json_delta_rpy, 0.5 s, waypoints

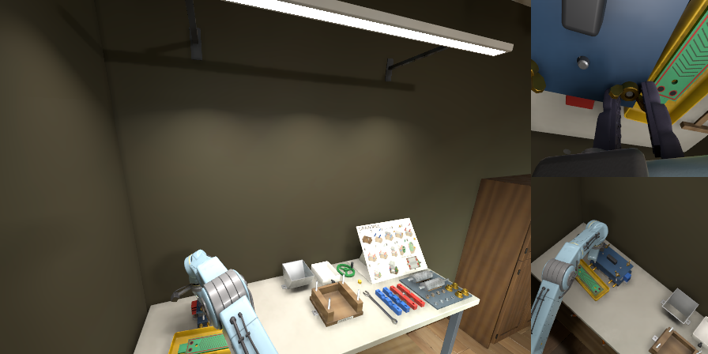R 702 241 95, -1 0 -100, -88 -48 0, 19. Base. Camera 30 159 773, 94 -27 -21, -28 -96 0

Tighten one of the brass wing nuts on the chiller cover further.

{"arm": {"position": {"x": 1.2, "y": -2.5, "z": 23.0}, "rotation": {"roll": -0.2, "pitch": 0.2, "yaw": 20.0}, "grip": 0.47}, "base": {"forward": 0.2, "left": 0.0, "turn_left": 0.0}}
